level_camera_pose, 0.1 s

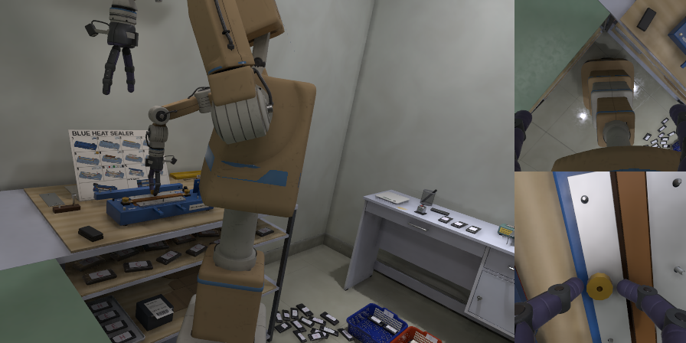R -351 504 1384, 0 100 0, 53 0 -85, 31, tips 0 -24 146, 0 24 147. L -329 76 897, 0 100 0, 3 0 100, 126, tips 0 75 146, 0 -74 147. Base. Camera 600, 4 25 97, 99 -15 0
R412626596500600500553500415031t500500500i500500500 L418519474500600500503500600126t500500500i500500500 B500500500

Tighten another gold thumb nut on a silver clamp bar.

R412626596500600500588499452031
